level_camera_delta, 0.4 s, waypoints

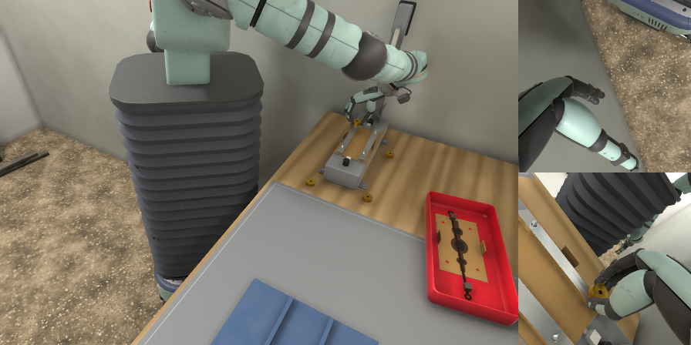R 309 520 875, 0 100 0, -94 0 33, 16, tips 13 26 104, 20 54 105, 5 55 104. L -320 866 1253, -72 67 18, -69 -71 -12, 81, tips 13 10 103, 18 -89 104, 3 -89 105. Base. Camera 1366, 2 64 77, 100 -3 0

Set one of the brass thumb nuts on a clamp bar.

R500505500500501500485t502522491i498488496m499489496 L500500500 B500500500
